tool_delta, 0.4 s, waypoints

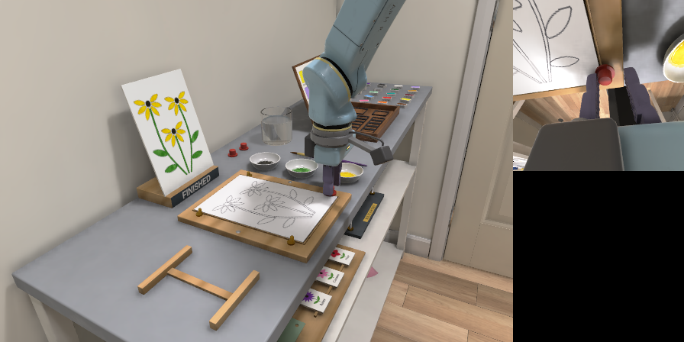R 115 321 584, 0 100 0, 49 0 87, 29. Camera 355, -2 44 90, 100 5 0

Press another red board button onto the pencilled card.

R509519478499500500500
